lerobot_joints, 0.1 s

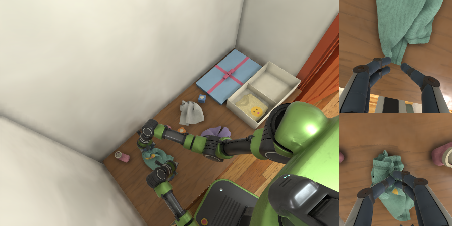R joints -11 25 70 35 -74 117, 633 -51 59, 1 0 -100, -34 -94 0, 0, tips 0 -9 145, 12 3 147, -12 3 146. L joints -23 1 101 38 -86 114, 434 -3 56, -1 -2 -100, -3 -100 2, 20, tips 0 19 145, 12 -17 147, -12 -18 147. Torso joints 636. Base. Camera 185 80 1257, 35 -29 -89, -83 -54 -15
{"right_j1.pos": -11.2, "right_j2.pos": 24.8, "right_j3.pos": 70.0, "right_j4.pos": 34.6, "right_j5.pos": -74.2, "right_j6.pos": 117.3, "right_grip.pos": 0, "right_thumb_x.pos": 0.0, "right_thumb_y.pos": -9.2, "right_thumb_z.pos": 145.1, "right_index_x.pos": 11.5, "right_index_y.pos": 3.4, "right_index_z.pos": 147.0, "right_middle_x.pos": -11.5, "right_middle_y.pos": 3.0, "right_middle_z.pos": 146.0, "left_j1.pos": -22.6, "left_j2.pos": 0.9, "left_j3.pos": 101.3, "left_j4.pos": 38.1, "left_j5.pos": -86.4, "left_j6.pos": 114.1, "left_grip.pos": 16, "left_thumb_x.pos": 0.0, "left_thumb_y.pos": 19.2, "left_thumb_z.pos": 145.2, "left_index_x.pos": 11.5, "left_index_y.pos": -17.5, "left_index_z.pos": 146.7, "left_middle_x.pos": -11.5, "left_middle_y.pos": -17.6, "left_middle_z.pos": 146.7, "t1.pos": 636.1, "forward.pos": 0.0, "left.pos": 0.0, "turn_left.pos": 0.0}

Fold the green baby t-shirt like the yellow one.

{"right_j1.pos": -11.2, "right_j2.pos": 24.7, "right_j3.pos": 70.1, "right_j4.pos": 34.6, "right_j5.pos": -74.2, "right_j6.pos": 117.3, "right_grip.pos": 0, "right_thumb_x.pos": 0.0, "right_thumb_y.pos": 14.1, "right_thumb_z.pos": 132.4, "right_index_x.pos": 11.5, "right_index_y.pos": -15.0, "right_index_z.pos": 137.1, "right_middle_x.pos": -11.5, "right_middle_y.pos": -13.7, "right_middle_z.pos": 136.8, "left_j1.pos": -23.1, "left_j2.pos": 2.0, "left_j3.pos": 95.0, "left_j4.pos": 39.7, "left_j5.pos": -83.5, "left_j6.pos": 108.9, "left_grip.pos": 16, "left_thumb_x.pos": 0.0, "left_thumb_y.pos": 19.5, "left_thumb_z.pos": 145.3, "left_index_x.pos": 11.5, "left_index_y.pos": -17.8, "left_index_z.pos": 146.8, "left_middle_x.pos": -11.5, "left_middle_y.pos": -18.0, "left_middle_z.pos": 146.8, "t1.pos": 636.1, "forward.pos": 0.0, "left.pos": 0.2, "turn_left.pos": 0.0}
